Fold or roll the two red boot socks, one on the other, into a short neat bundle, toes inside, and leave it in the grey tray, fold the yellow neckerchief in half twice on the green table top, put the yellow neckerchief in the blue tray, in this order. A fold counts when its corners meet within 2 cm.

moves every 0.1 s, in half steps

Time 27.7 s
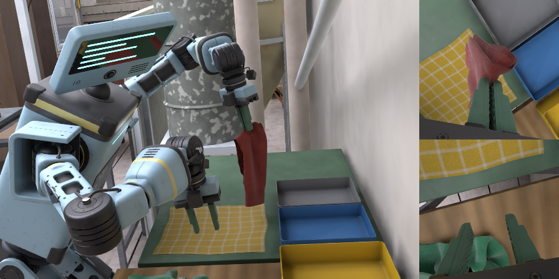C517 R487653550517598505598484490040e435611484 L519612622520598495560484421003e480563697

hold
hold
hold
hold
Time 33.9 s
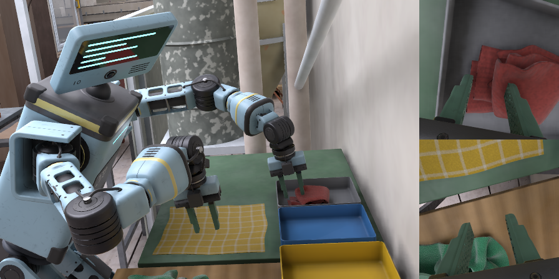C517 R487653550517599505598484490040e435611484 L552670632517598499598482491040e491597686

hold
L500496500
hold
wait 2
L502470500
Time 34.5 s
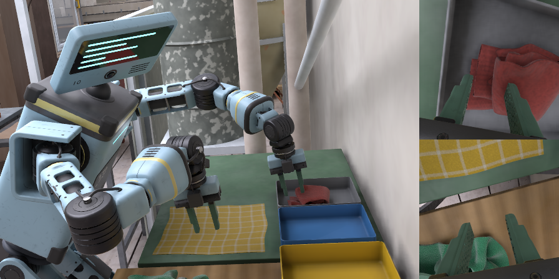C517 R487653550517598505598484490040e435611484 L552669632517598499598483491040e491596686

L500440500500502500500
L488420502502514500500e493454517
L473422504504532503500e490450523
L461440506508558503500e488460535
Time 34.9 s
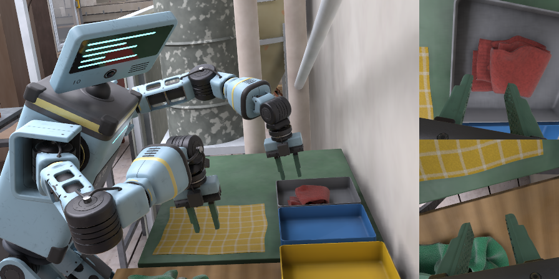C517 R487653550517598505598484490040e435611484 L549654632517598498596483479040e489587690

L446468509512580504500e489476545
L442482509512586504500e489482543
L441494511511588506500e489490541
L444494509512588504500e492496535
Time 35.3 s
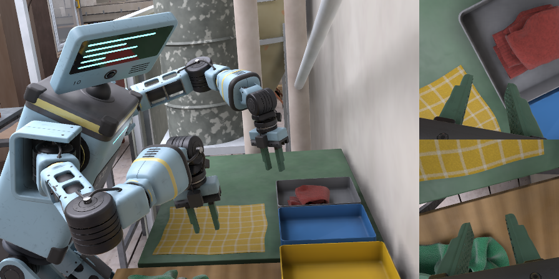C517 R487653550517599505598484490040e435611484 L537649634513599497565489425040e487583699

L444492509512588504500e491494533
L439498512512588504500e491496533
L439500512510588504500e491498533
L440504510507588505500e491500531
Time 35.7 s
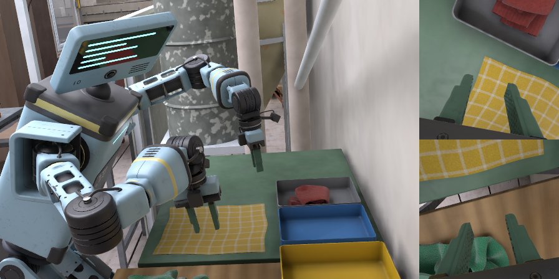C517 R487653550517598505598484490040e435611484 L524648637510599498504497400040e485582706

L438510510507590505500e494506525
L440514510507588505500e494508525
R500502502 L441516511505588505500e494510523
R495506517499500506500 L444518509503588505500e494512525
